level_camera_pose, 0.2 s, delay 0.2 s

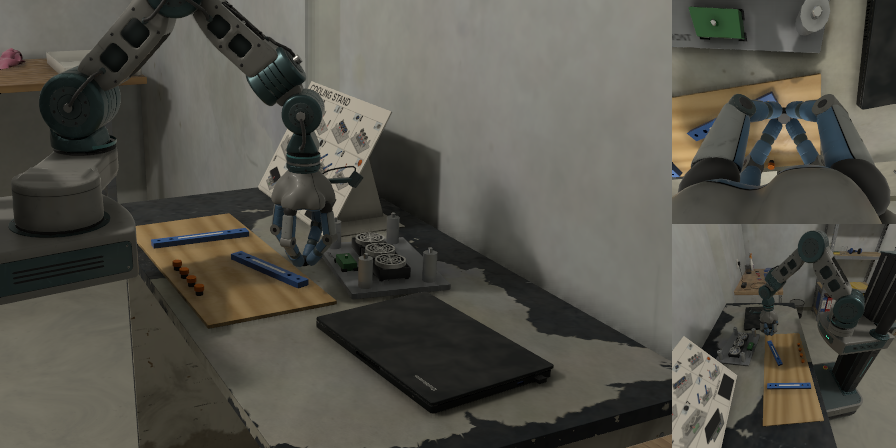R -55 564 1512, 0 100 0, -47 0 -88, 15, tips 0 -17 156, 17 0 156, 0 17 157, -17 0 156. Base. Camera 641, 0 32 95, 100 -1 0
R486641628500600500453500412015t500500500i500500500m500500500r500500500 B500500500

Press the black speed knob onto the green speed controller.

R502641650500600500451500413000t500508496i487500493m500486493r513500493
